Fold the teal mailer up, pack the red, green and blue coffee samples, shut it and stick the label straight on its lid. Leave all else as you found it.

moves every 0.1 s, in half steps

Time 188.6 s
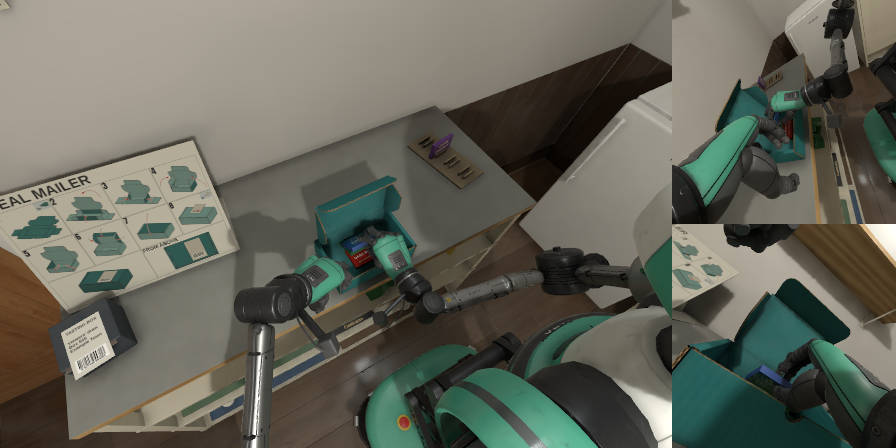C558 R520678347462562569470421554007t514533624i524556626m506556626r490543556l478542551e630671324 L500656305506600507435509424047t514484624i523422626m506422625r490460566l478461560e484631205

R500498503493500498500t500511497
R498498504487500493500t500505499i500498499m500497499
R498498504480500488500t500499500i500501500m500501500
R497498502476500486500
R502498499473500486500t500499500i500502500m500502500e490498500
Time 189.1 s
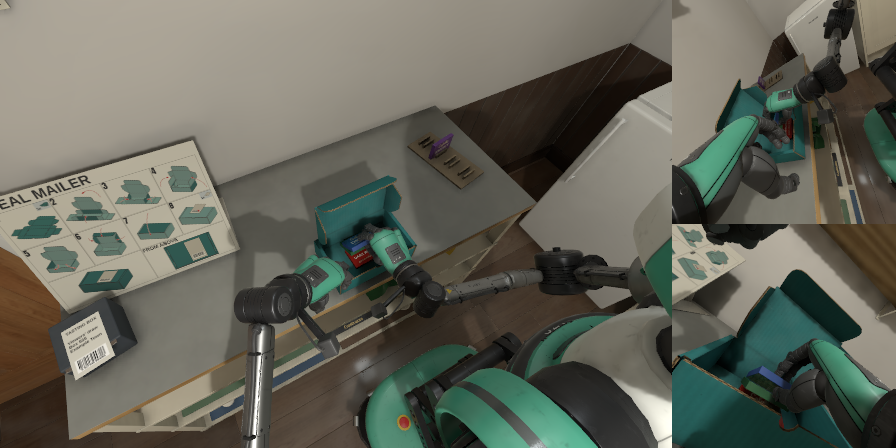C558 R520679347467574559464433565011t514531625i524557626m506557627r490543556l478542551e629671323 L500656305506600507435509424047t514484624i523422626m506422625r490460566l478461560e484631205

R505498493473500486500t500499500i500503500m500502500
R508496488474500487500t500497500i500504500m500504500
R509484485474500487500t501491499i500510500m500511499r500498503l501498503
R515454480473500486500t501487499i500514500m500515499r500498506l500499503
R528426480475500484500t501486500i500516500m500516499r500500505l501498506e477490506
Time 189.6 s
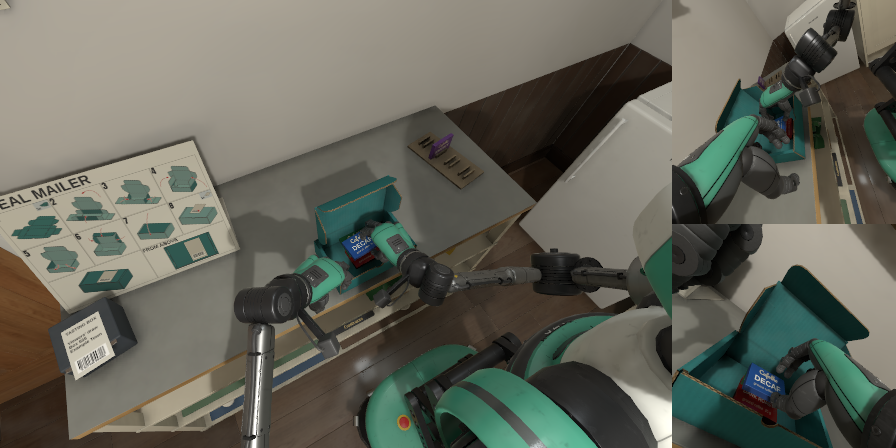C558 R523674343477589539456455578034t515521624i524570626m506571626r490541560l478541553e626671322 L500656305506600507435509424047t514484624i523422626m506422625r490460566l478461560e484631205

R558428489479494486500t500492500r500500503l500499504e508492517
R589446506483490488500t500497500r500500502e550500524
R606464530483484488500r500500502l500500502e578500527
R607468547483482488500r500500502e586494531
R605470557483478485500r500500502l501500502
